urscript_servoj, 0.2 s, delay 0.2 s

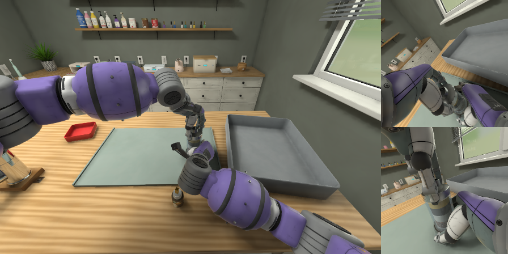R joints 68 18 -64 105 -15 -89 129, 589 -4 29, 64 40 -65, 60 -80 10, 56, tips 16 10 124, 25 77 126, 6 87 125, -10 43 56. L joints 124 27 -96 92 73 -57 41, 587 -8 121, 0 1 -100, -85 53 0, 51, tips 16 -14 124, 23 -80 125, 6 -80 125, -10 -41 57. Torso joints 417. Base. Head 1 35. Camera 179 1 434, 81 1 -58, 1 -100 0
servoj([1.1896, 0.3144, -1.1114, 1.8399, -0.2636, -1.5493, 2.2571]) # right
rq_move(105) # right
set_thumb([0.016, 0.010, 0.124]) # right
set_index([0.025, 0.077, 0.126]) # right
set_middle([0.006, 0.087, 0.125]) # right
set_ring([-0.010, 0.043, 0.056]) # right
servoj([2.1632, 0.4646, -1.6791, 1.6082, 1.2655, -0.9943, 0.7098]) # left
rq_move(120) # left
set_thumb([0.016, -0.014, 0.124]) # left
set_index([0.023, -0.080, 0.125]) # left
set_middle([0.006, -0.080, 0.125]) # left
set_ring([-0.010, -0.041, 0.057]) # left
set_torso([0.417])
set_base([0.000, 0.000, 0.0000])
set_head([0.0128, 0.6187])

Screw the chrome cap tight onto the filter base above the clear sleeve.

servoj([1.1892, 0.3138, -1.1151, 1.8315, -0.2660, -1.5444, 2.2573]) # right
rq_move(144) # right
set_thumb([0.014, 0.038, 0.119]) # right
set_index([0.023, 0.064, 0.124]) # right
set_middle([0.006, 0.072, 0.123]) # right
set_ring([-0.010, 0.042, 0.056]) # right
servoj([2.0251, 0.4317, -1.4801, 1.3011, 1.8030, -1.0516, -0.4597]) # left
rq_move(159) # left
set_thumb([0.015, -0.032, 0.121]) # left
set_index([0.023, -0.070, 0.125]) # left
set_middle([0.006, -0.071, 0.123]) # left
set_base([0.000, 0.000, 0.0001])
set_head([0.0116, 0.6173])
